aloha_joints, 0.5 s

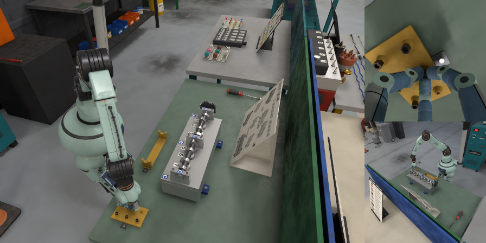R joints 44 38 105 11 32 -83, 329 -346 28, -1 0 -100, 86 50 -1, 4, tips 0 -11 146, 9 5 146, -8 4 147. Torso joints 266. Base. Camera 714 -770 945, -26 70 -66, 94 33 -2
[0.766, 0.658, 1.831, 0.183, 0.559, -1.446, 0.03, 0.000, -0.011, 0.146, 0.009, 0.005, 0.146, -0.008, 0.004, 0.147, 0.266, 0.000, 0.000, 0.000]

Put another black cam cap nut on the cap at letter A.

[0.730, 0.565, 1.882, 0.167, 0.596, -1.375, 0.00, 0.000, 0.002, 0.139, -0.006, -0.004, 0.136, 0.008, -0.005, 0.136, 0.266, 0.000, 0.000, 0.000]
